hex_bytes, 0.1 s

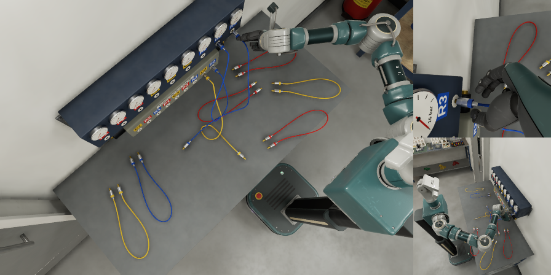R 138 994 624, -79 56 26, 61 63 49, 27, tips 15 26 124, 24 68 125, 7 68 125, -10 41 63, -22 39 58. Base. Camera 1322, 0 97 22, 100 0 0

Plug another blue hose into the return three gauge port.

7EE7F07F08149687FAB89800800800800800800800800800800800800800800800800800800
